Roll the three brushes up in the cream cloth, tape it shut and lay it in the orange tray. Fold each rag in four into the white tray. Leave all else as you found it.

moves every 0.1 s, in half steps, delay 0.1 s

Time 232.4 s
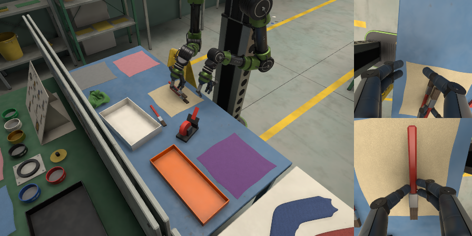C546 R497719529499600500578500562011t500487645i512514646m488516646e528691620 L538713510500600500424500435040t500529645i512472646m488472646e628685548

hold
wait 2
R501500502
R499504503
R499510503
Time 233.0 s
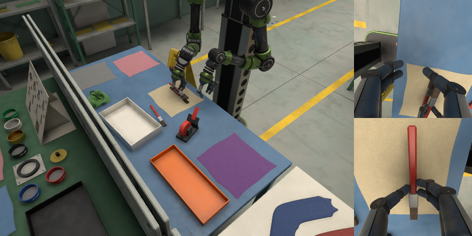C546 R499719528500600500577500563011t500487645i512514646m488516646e528691619 L539713509500600500424500435040t500529645i512472646m488472646e629684549

R499514503
R499516503
R499516503
R501514502
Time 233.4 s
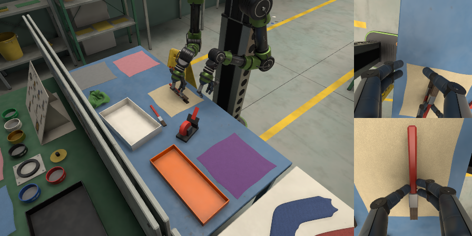C546 R498721528500600500577500563011t500487645i512514646m488516646e528691620 L539713509500600500424500435040t500529645i512472646m488472646e629684549

R500510500
hold
hold
hold
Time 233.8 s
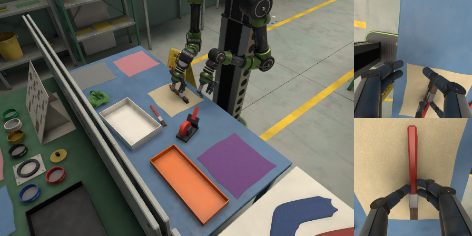C546 R498724528500600500577500563011t500487645i512514646m488516646e528691620 L539713509500600500424500435040t500529645i512472646m488472646e629684549

R501500502
hold
R501502502
R501504502
R501506502
R501506502
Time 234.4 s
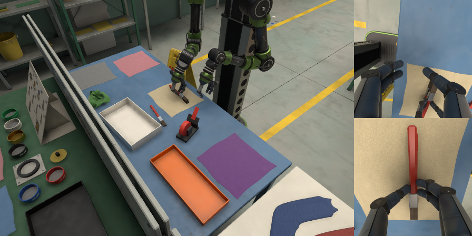C546 R498724528500600500577500563011t500487645i512514646m488516646e528691620 L539713509500600500424500435040t500529645i512472646m488472646e629684549

R501504502
R501504502
R501504502
R501506502
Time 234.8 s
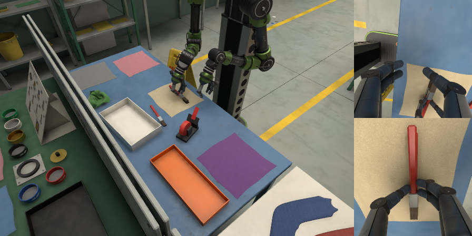C546 R498725528500600500577500563011t500487645i512514646m488516646e528691621 L539713509500600500424500435040t500529645i512472646m488472646e629684549

R501498502t500515493i500489496m500489497
hold
hold
hold
hold
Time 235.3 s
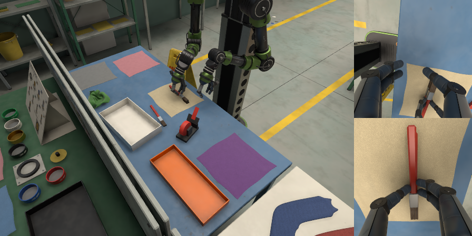C546 R498725528500600500577500563011t500488645i512515646m488516646e528691621 L539713509500600500424500435040t500529645i512472646m488472646e629684549

hold
Rt500512495i500490496m500489496
Rt500505498i500496499m500495499
Rt500499500i500501500m500501500
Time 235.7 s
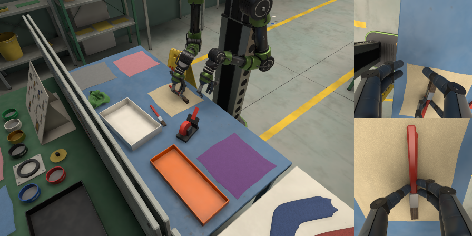C546 R498725528500600500577500563011t500488645i512515646m488517647e528691621 L539713509500600500424500435040t500529645i512472646m488472646e629684549

Rt500498500i500502500m500502500
Rt500498500i500502500m500502500
hold
Rt500498500i500502500m500502500
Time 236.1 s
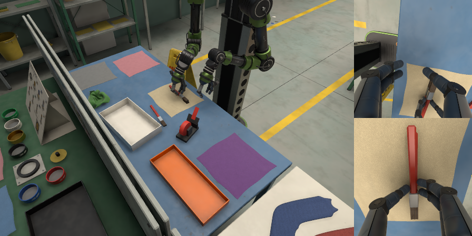C546 R498725528500600500577500563015t500485645i512517647m488518647e528691621 L539713509500600500424500435040t500529645i512472646m488472646e629684549

Rt500495500i500503500m500503500
Rt500495500m500501500
Rt500496500
Rt500497500i500502500m500501500
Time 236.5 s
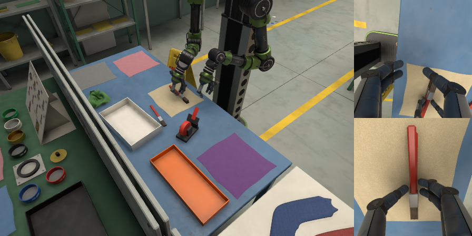C546 R498725528500600500577500563022t500481645i512519647m488521647e528691621 L539713509500600500424500435040t500529645i512472646m488472646e629684549

Rt500496500i500503500m500503500
Ri500503500
Rm500502500
Rt500498500i500502500
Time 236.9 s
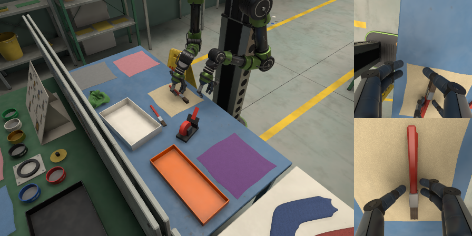C546 R498725528500600500577500563028t500477645i512522647m488522647e528691621 L539713509500600500424500435040t500529645i512472646m488472646e629684549

Rt500499500
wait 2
R500494500
R500488500
R497476499
R495468496500502500500i500499500
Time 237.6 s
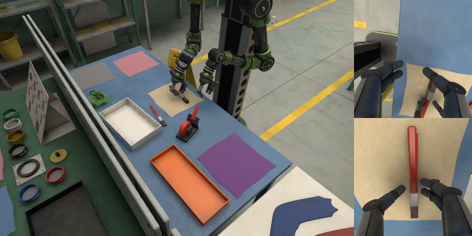C546 R498724528500600500577500563031t500476645i512524647m488523647e528691620 L539713509500600500424500435040t500529645i512472646m488472646e629684549

R490460488
R484458479500502500500
R478462469500504500500
R471468457500506500500t500501500
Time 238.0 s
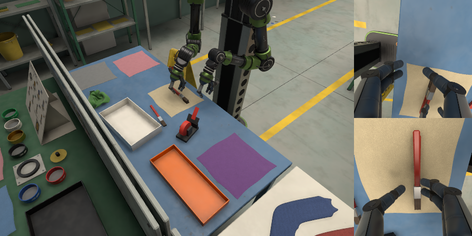C546 R496717525500600500578500562030t500476645i512523647m488523647e527691616 L539713509500600500424500435040t500529645i512472646m488472646e629684549

R461474446500506500500
R455478436498506501500
R451484429498508501500
R449486426498508501500i500499500m500498500
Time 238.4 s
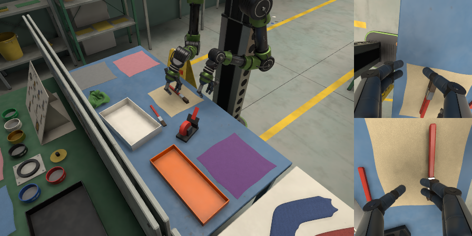C546 R491714517500600500580500560029t500476645i512523647m488523647e524689606 L539713509500600500424500435040t500529645i512472646m488472646e629684549

R445488424500510500500m500499500
R445490424500510500500
R449494426498510501500
R448496429498508501500
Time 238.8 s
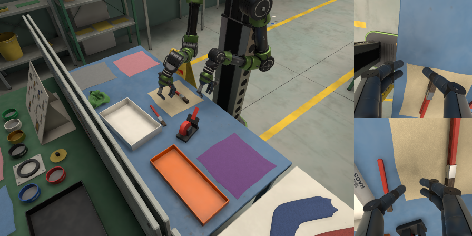C546 R480712502501600500584499555028t500476645i512522647m488522647e519685591 L538713509500600500424500435040t500529645i512472646m488472646e629684549

R450500432498508501500
R452504436498508501500
R456508442
R462508451498506501500
